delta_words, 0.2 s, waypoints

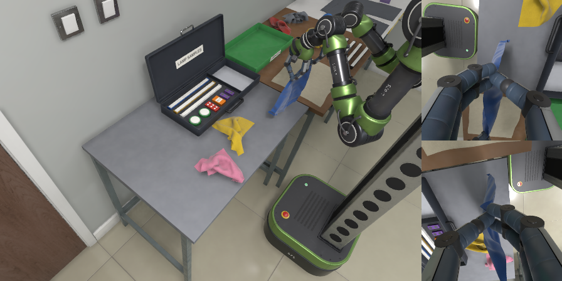R 483 692 1042, -7 99 -9, 73 -1 -68, 0, tips 0 -5 146, 12 3 148, -12 3 147. L 367 668 900, 2 100 -2, -78 3 62, 0, tips 0 6 145, 12 -3 147, -12 -5 147. Base. Camera 1761, 4 77 63, 100 -5 0

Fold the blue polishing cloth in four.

R right 8 up 12 away 4 tipaway 3 ccw 3 tipright 5t500513494i500489494m500489495 L right 4 down 9 near 4 open 1t500490495i500509496m500510496 B500500500
